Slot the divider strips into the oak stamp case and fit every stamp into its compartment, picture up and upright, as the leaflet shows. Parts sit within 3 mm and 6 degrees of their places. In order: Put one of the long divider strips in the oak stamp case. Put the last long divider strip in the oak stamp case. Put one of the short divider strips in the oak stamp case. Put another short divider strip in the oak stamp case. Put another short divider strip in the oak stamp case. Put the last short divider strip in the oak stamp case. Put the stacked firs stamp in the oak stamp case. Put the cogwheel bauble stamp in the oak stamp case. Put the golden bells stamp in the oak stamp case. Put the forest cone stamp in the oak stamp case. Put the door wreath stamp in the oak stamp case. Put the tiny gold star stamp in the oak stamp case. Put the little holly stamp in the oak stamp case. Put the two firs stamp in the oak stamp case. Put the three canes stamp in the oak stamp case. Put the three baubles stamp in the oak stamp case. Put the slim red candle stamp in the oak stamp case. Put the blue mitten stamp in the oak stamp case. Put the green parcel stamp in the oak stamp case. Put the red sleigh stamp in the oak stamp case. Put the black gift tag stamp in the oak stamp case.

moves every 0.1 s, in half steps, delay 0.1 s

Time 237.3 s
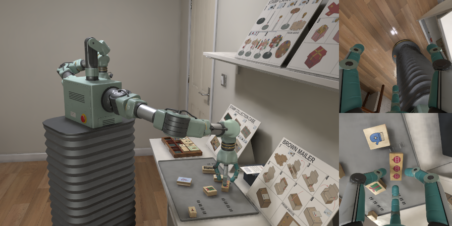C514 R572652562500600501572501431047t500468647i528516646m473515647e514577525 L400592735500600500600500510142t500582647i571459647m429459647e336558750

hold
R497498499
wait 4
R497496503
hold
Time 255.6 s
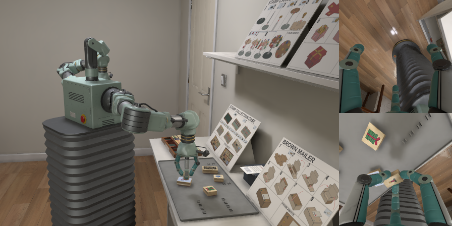C514 R527641557500600499409500458027t500480647i517510646m480512646e478567505 L400592735500600500600500510142t500582647i571459647m429459647e336558750

R500498673502540499500t500506498i496497498m507494497
R496496672502542499500i495497498m508493496
R490496672500542500500
R483496672500544500500m507494497
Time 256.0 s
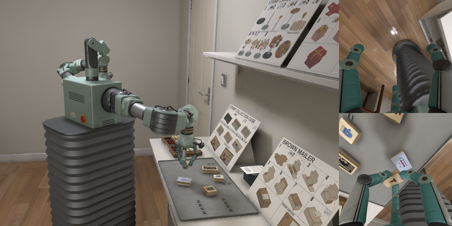C514 R528641584500600500402500478027t500480647i517510646m480511646e502572516 L400592735500600500600500509142t500582647i571459647m429459647e336558750

R477496672500544500500
R472496671502544499500e634498670
R466498671502544499500
R461498669502544499500
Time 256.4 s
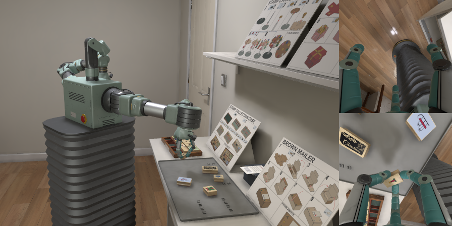C514 R525641611500600499400500502027t500479647i517510646m480511646e526573539 L400592735500600500600500510142t500582647i571459647m429459647e336558750

R454498667502546499500i497498499
R450498666502546499500
R450496666502546499500
R452498668503546501500e524518692
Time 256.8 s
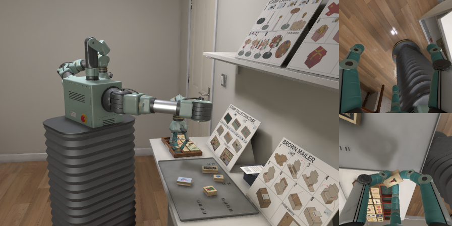C514 R518641638501600499403501526027t500480647i517510646m480511646e541574569 L400592735500600500600500510142t500582647i571459647m429459647e336558750

R457496668503544501500
R463498668503542501500i498498499m506494497
R469498668500540500500t500505498m506495497
R472498669502538499500i499499499
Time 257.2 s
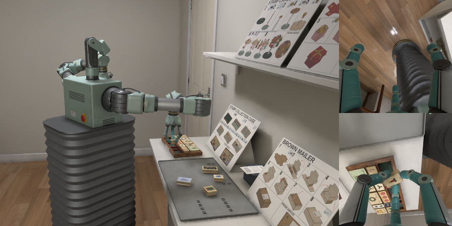C514 R512641665500600499412500548027t500480647i518510646m480511646e543576599 L400592735500600500600500510142t500582647i571459647m429459647e335558750

R476498668502534499500
R477502659502530499500i498499499m506494497
R479506646502524499500t500506498i496498499m507493497
R483516621502518499500t500507498
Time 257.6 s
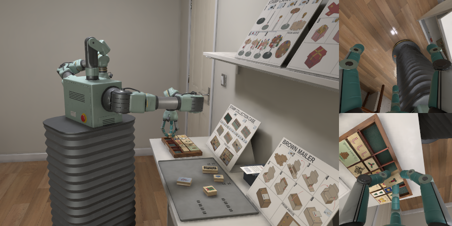C514 R508641692500600499423500564027t500479647i518510646m480512646e538578625 L400593735500600499600500510142t500582647i571459647m429459647e335558750

R487526595502514499500
R491532562
R495532535
R499526515t500505498i498498499m506494497
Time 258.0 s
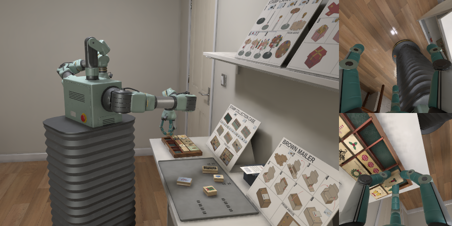C514 R506645708500600499428500570027t500480647i518510646m480512646e530581640 L400593735500600499600500510142t500582647i571459647m429459647e335558750

R501518502m505495498
R499512498
R501506497
Ri499499500m506494497
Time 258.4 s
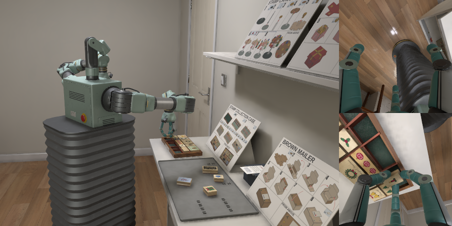C514 R506649709500600500428500570027t500480647i518510646m480512647e528584642 L400592735500600499600500509142t500582647i571459647m429459647e335558750

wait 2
R499498496
hold
R499500496502500499500
R501504496503502497500
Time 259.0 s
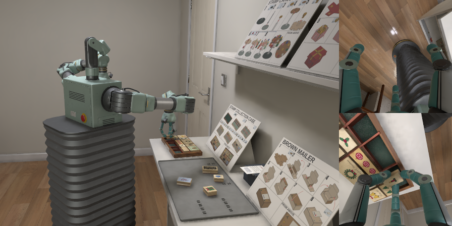C514 R506649709500600500428500570027t500480647i518511647m480512647e528584642 L400593735500600499600500510142t500582647i571459647m429459647e335558750

R501508496505502496500
R500510494
R500512494504500499500
R501512496
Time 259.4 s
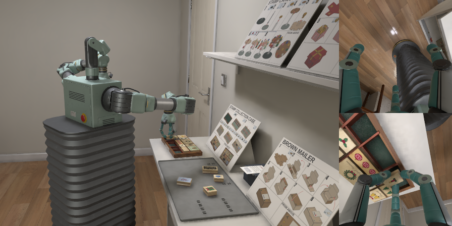C514 R506651709502600502429500570027t500480647i518511647m480512647e529585641 L400593735500600499600500510142t500582647i571459647m429459647e335558750

R501512497502500499500
R499510498
R499510498
R499510496
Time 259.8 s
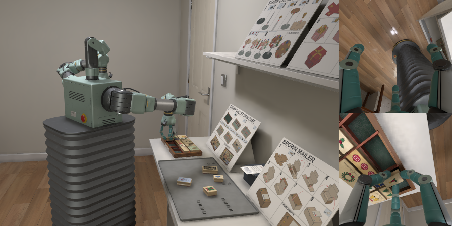C514 R506653709502600503429500570027t500480647i518511647m480512647e529587641 L400593735500600499600500510142t500582647i571459647m429459647e335558750

R499510496
R499510496
R501508497
hold
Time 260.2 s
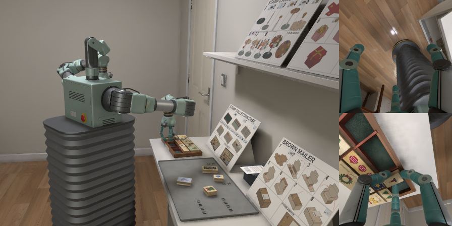C514 R506655709502600503429500570027t500480647i518511647m480512647e528588641 L400593735500600499600500510142t500582647i571459647m429459647e335558750

hold
R499498498
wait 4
R501498496
hold
hold
R501498496
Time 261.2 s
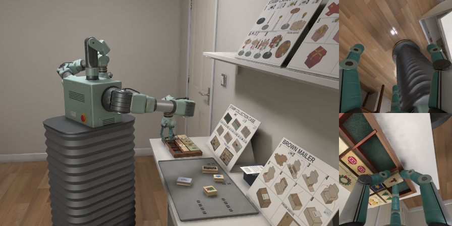C514 R506656709502600503429500570027t500480647i518511647m480512647e528589641 L400593735500600499600500510142t500582647i571459647m429459647e335558750

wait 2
Rt500502499i499499499m503497499
R501500496t500499500i500499500m501500500
Rt500499500i501501500m499501500
R501498497t500498500i503502500m497501500
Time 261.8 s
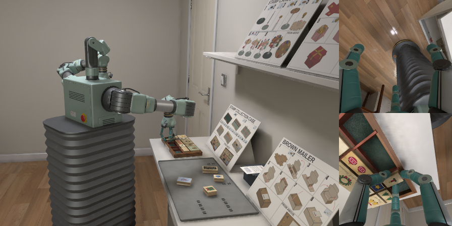C514 R506656708502600503429500570028t500479647i518510647m480512647e528589640 L400593735500600499600500510142t500582647i571459647m429459647e335558750

R499494498t500497500i504503501m496502500
R499490498t500492500i509505501m493503500
Rt500493499i509505500
Ri506503499m498501499
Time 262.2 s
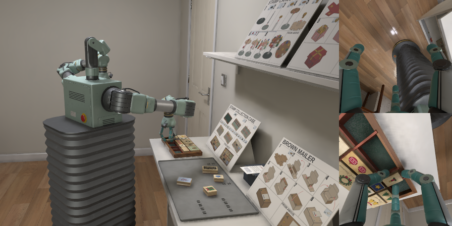C514 R507655708502600502429500570037t500474647i522513647m475514647e528588640 L400593735500600499600500510142t500582647i571459647m429459647e335558750

Ri501500500m501500500
hold
hold
R502482493t500495500i504502500m496502500
R504468486500496500500
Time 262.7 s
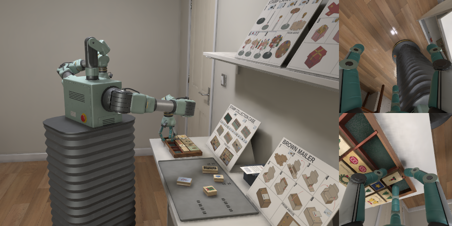C514 R506655708502600503429500570045t500470646i526515647m474515647e528588640 L400593735500600499600500510142t500582647i571459647m429459647e335558750

R518454460500486500500
R534452430500472500500
R553462392502452499500
R565474367502434499500
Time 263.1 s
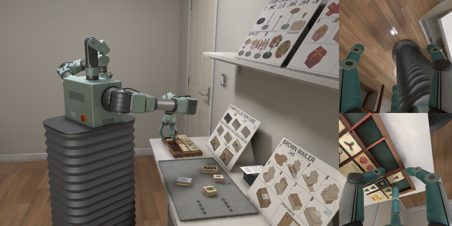C514 R509649704502600503425500566054t500465646i530517647m470517647e532584636 L400593735500600499600500510142t500582647i571459647m429459647e335558750

R572486350499418498500
R574492347499408498500
R569496351497402499500
R567498358497400499500
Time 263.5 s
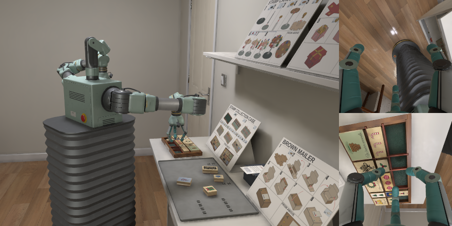C514 R519647683502600504405500531054t500465646i530517647m470517647e541579614 L400592735500600499600500509142t500582647i571459647m429459647e335558750

R563498365497398499500
R562498370499398498500
R561498372499398498500
R560498375499398498500
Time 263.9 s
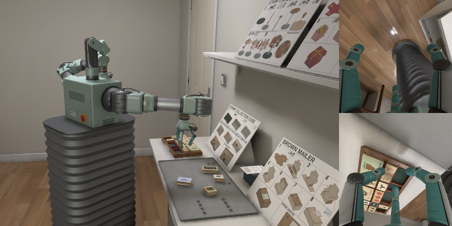C514 R530646661500600504403501477054t500465646i530517647m470517647e544574591 L400592735500600499600500510142t500582647i571459647m429459647e335558750

R560498375497398499500
R558498377497398499500
R560496375497398499500
R561496372499398496500
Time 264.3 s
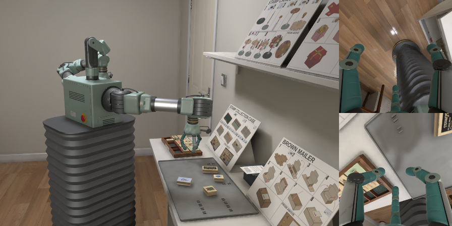C514 R540646641499600503430502429054t500465646i530517647m470517647e541571571 L400592735500600499600500510142t500582647i571459647m429459647e335558750

R562498368499398496500
R565498365499398496500
R569498357497398497500
R572498354497402497500
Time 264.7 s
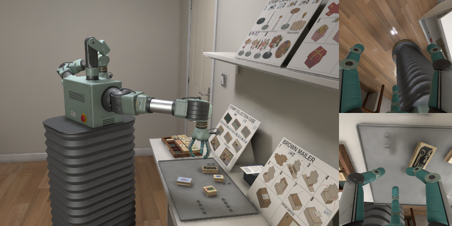C514 R550646621499600502478502403054t500465646i530517647m470517647e535570553 L400592735500600499600500510142t500582647i571459647m429459647e335558750

R568502355497410497500
R565508365497422499500
R554518383497440499500
R543526406497456499500
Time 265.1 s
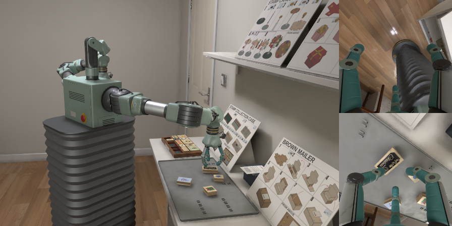C514 R561647598500600501527501404054t500465646i530517647m470517647e526572538 L400592735500600499600500510142t500582647i571459647m429459647e335558750

R527530436499472498500
R515530463499484498500
R507522483
hold
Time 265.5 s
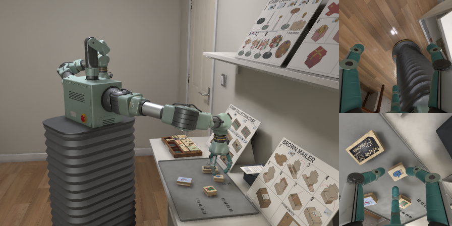C514 R567652586500600500546500411054t500465646i530517647m470517647e523573534 L400592735500600500600500510142t500582647i571459647m429459647e336558750

R499502498
hold
hold
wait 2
R496496501
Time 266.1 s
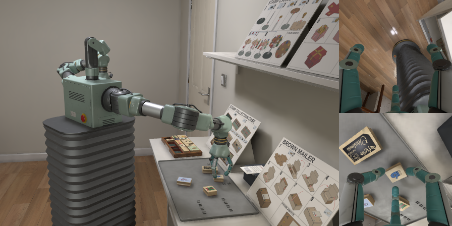C514 R567654585500600500547500412054t500465646i530517647m470517647e523573534 L400592735500600500600500510142t500582647i571459647m429459647e336558750

hold
hold
R496496501
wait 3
R499502498
R501508497
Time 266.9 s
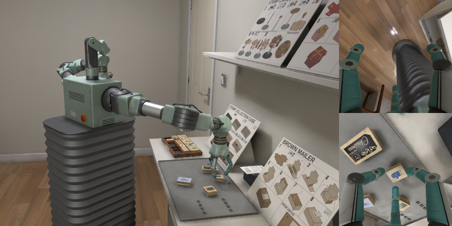C514 R567653585500600500547500412054t500465646i530517647m470517647e523573534 L400592735500600500600500510142t500582647i571459647m429459647e336558750

R501514497
R499516498
R499516498
R497514499
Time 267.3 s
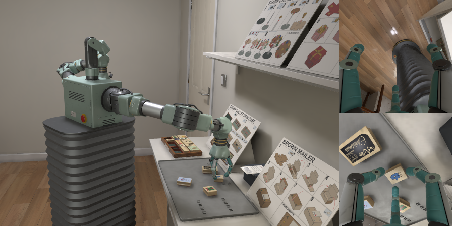C514 R567655585500600500547500412054t500465646i530517647m470517647e523573535 L400592735500600500600500510142t500582647i571459647m429459647e336558750

R498510501
R498504501
hold
hold
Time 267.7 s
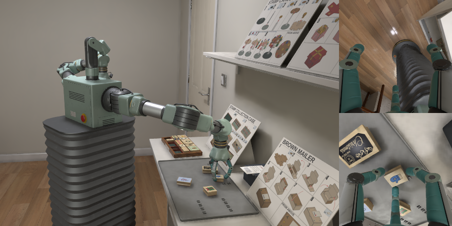C514 R567658585500600500547500412054t500465646i530517647m470517647e524574535 L400592735500600500600500510142t500582647i571459647m429459647e336558750

Rt500504500i496498500m504498500
Ri495497500m505497500
Rt500505500i495497500
Rt500504500i495497500m505497500
Rt500504501i495497500m505497500
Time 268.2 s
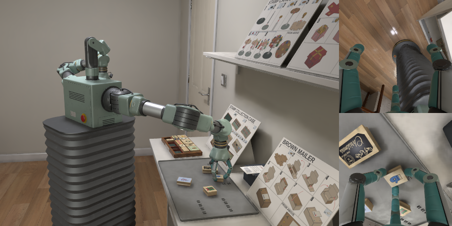C514 R567658585500600500547500412046t500469646i527515647m474515647e524574535 L400592735500600500600500510142t500582647i571459647m429459647e336558750

Rt500501500i497498499m503498499
Rt500505498i493496497m507496497
R497498499i492496496m508496496
R497494499t500508498m508495497
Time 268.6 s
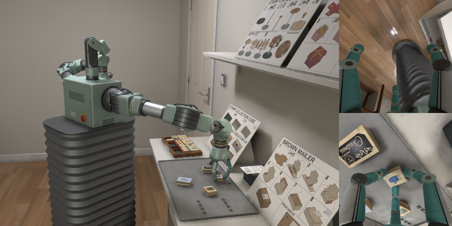C514 R567658585500600500547500412040t500470647i523513646m476515647e524574535 L400592735500600500600500510142t500582647i571459647m429459647e336558750

R497482499t500507498i494497498m507494497
R496462501i496498499m506493498
R489436516
R478414537500506500500
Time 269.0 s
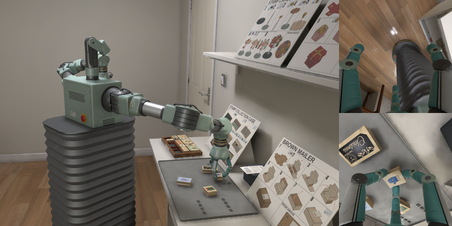C514 R567655585500600500547500412039t500471647i522513646m476515646e523573535 L400592735500600500600500510142t500582647i571459647m429459647e336558750

R459412573500526500500
R442424604500550500500m506492497
R431450624500574500500
R430474626500590500500
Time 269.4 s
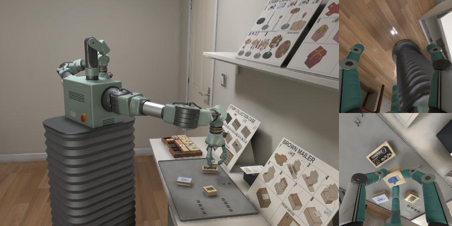C514 R561642597500600500532500405039t500471647i522513646m476514647e524572536 L400592735500600500600500510142t500582647i571459647m429459647e336558750

R431490618500598500500
R437496609500602500500e545492580
R441496602501602502500e544492582
R444496599501602502500i498498500m506491497e542494581
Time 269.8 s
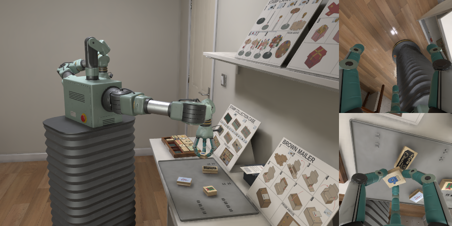C514 R551641616501600500481500402039t500471647i522513646m476514647e531571547 L400592735500600499600500510142t500582647i571459647m429459647e336558750

R445498594503604501500e538502584
R446498592502604499500e535506585
R448498591502604499500
R448498591500602500500
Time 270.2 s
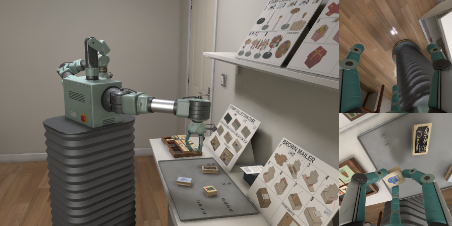C514 R543641631500600500431500427039t500471647i522513646m476514647e538570560 L400592735500600500600500510142t500582647i571459647m429459647e335558750

R448498591501602502500
R448498591501602502500
R449498593502604499500
R445498596500604500500
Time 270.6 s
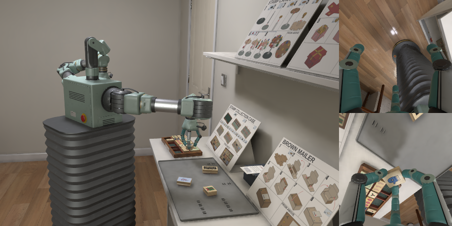C514 R535641645500600500403500474039t500471647i522513646m476514647e542573574 L400592735500600499600500510142t500582647i571459647m429459647e335558750

R442498599500604500500
R440498604500602500500
R438502607502598499500
R439506609502590499500
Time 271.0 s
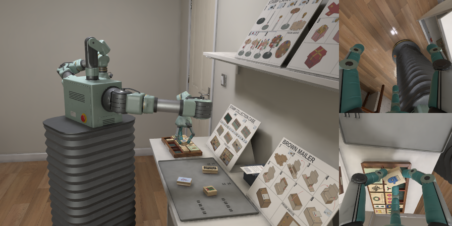C514 R526641662500600500405500530039t500471647i522513646m476514647e544577591 L400592735500600500600500510142t500582647i571459647m429459647e335558750

R444516599502574499500
R452526583500558500500e480530599
R466532557500536500500e483528569
R479532532500522500500t500506498i499498499m506494497
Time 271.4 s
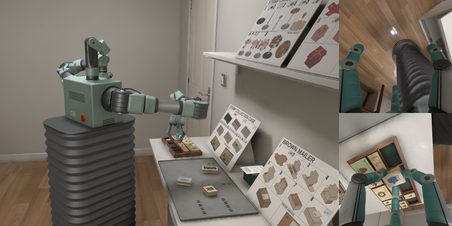C514 R518644677500600500424501565039t500471647i522513646m476514647e542583609 L400593735500600499600500510142t500582647i571459647m429459647e335558750

R490526514t500505499i500499500m505495498
R497518503
R499512498t500506498i499499500m505493498
R499508498m505494498
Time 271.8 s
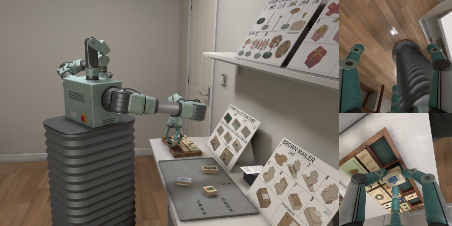C514 R516648680500600499429501570040t500470647i522512647m476514647e540586615 L400592735500600499600500510142t500582647i571459647m429459647e335558750

hold
Rt500505498
hold
hold
Rt500507498
